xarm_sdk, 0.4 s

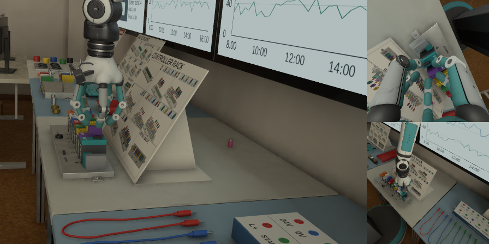R 267 -174 905, 0 6 -100, -5 100 6, 38, tips 0 -27 146, 26 -8 147, 16 22 146, -16 22 146, -26 -8 146. Base. Camera 124 -1185 1160, 32 92 -24, 95 -31 9
arm.set_servo_cartesian([267.2, -174.1, 904.5, 176.8, 0.4, -176.9])
arm.set_gripper_position(206)
arm.move_thumb(0.0, -27.2, 146.5)
arm.move_index(26.1, -8.3, 146.6)
arm.move_middle(16.0, 22.1, 146.1)
arm.move_ring(-15.7, 21.9, 146.3)
arm.move_little(-25.8, -8.5, 146.3)
base.move(0.0, 0.0, 0.0)

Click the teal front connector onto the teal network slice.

arm.set_servo_cartesian([239.6, -184.0, 915.7, 177.5, -0.5, -197.7])
arm.set_gripper_position(379)
arm.move_thumb(0.0, -44.7, 146.4)
arm.move_index(42.3, -14.0, 146.5)
arm.move_middle(26.3, 36.5, 146.1)
arm.move_ring(-26.1, 36.4, 146.3)
arm.move_little(-42.6, -14.2, 146.3)
